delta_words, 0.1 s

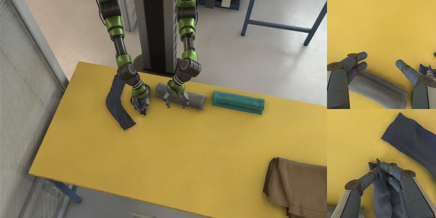R -174 1491 810, -8 94 -34, -97 0 23, 0, tips 0 -7 147, 12 5 148, -12 5 148. L 20 1404 776, 1 93 -37, -100 0 -3, 60, tips 0 39 146, 12 -38 147, -12 -38 147. Base. Camera 2328, -3 88 47, 100 3 0

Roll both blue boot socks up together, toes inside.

R up 19 away 4 tipnear 1 open 1t500520490i500485492m500483492 L right 0t500500500i500500500m500500500 B500500500
